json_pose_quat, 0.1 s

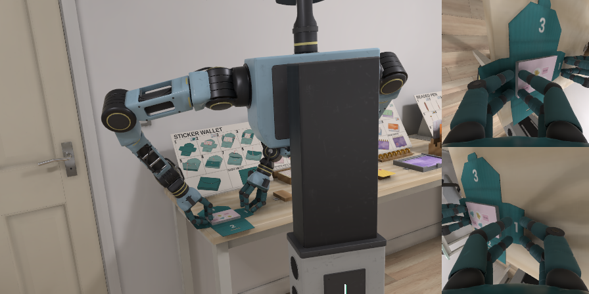R 360 125 821, -15 52 -84, 23 -81 -54, 10, tips 19 -12 131, 19 14 131, -19 14 131, -19 -12 131. L 311 290 819, 15 -52 -84, 23 -81 54, 6, tips 19 12 131, 19 -10 130, -19 -10 130, -19 12 131. Base. Camera -906 363 1350, 97 -12 -22, -14 -99 -8
{"right": {"position": [0.360, 0.125, 0.821], "rotation": [0.278, -0.951, -0.133, 0.039], "gripper": 0.010, "thumb": [0.019, -0.012, 0.131], "index": [0.019, 0.014, 0.131], "middle": [-0.019, 0.014, 0.131], "ring": [-0.019, -0.012, 0.131]}, "left": {"position": [0.311, 0.290, 0.819], "rotation": [0.281, 0.950, 0.133, 0.039], "gripper": 0.006, "thumb": [0.019, 0.012, 0.131], "index": [0.019, -0.010, 0.130], "middle": [-0.019, -0.010, 0.130], "ring": [-0.019, 0.012, 0.131]}, "base": [0.000, 0.000, 0.000]}

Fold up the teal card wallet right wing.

{"right": {"position": [0.359, 0.128, 0.819], "rotation": [0.279, -0.950, -0.133, 0.040], "gripper": 0.009, "index": [0.019, 0.013, 0.132], "middle": [-0.019, 0.012, 0.132]}, "left": {"position": [0.312, 0.290, 0.817], "rotation": [0.282, 0.950, 0.133, 0.039], "gripper": 0.011, "index": [0.019, -0.016, 0.132], "middle": [-0.019, -0.015, 0.132]}}
